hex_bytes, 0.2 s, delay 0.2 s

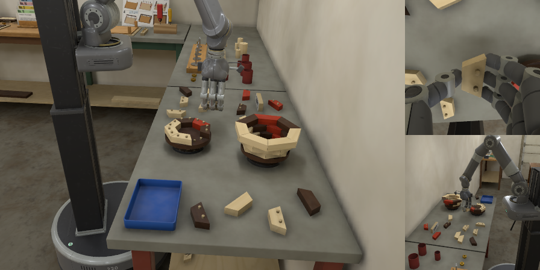R 58 499 1134, 0 100 -1, -16 -1 -99, 28, tips 0 -26 175, 30 25 178, 0 25 178, -30 24 178. Base. Camera 610, 1 49 87, 100 -3 0

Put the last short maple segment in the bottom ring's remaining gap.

742A457FC80480E5B5E9E800800800800800800800800800800800800800800800
